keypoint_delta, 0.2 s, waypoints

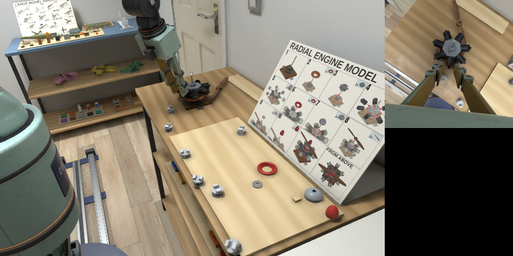R -93 460 1018, 21 95 23, 74 -1 -67, 36. Camera 1353, -5 53 84, 100 9 0

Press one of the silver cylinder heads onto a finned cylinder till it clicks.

R504480513471510466480507476
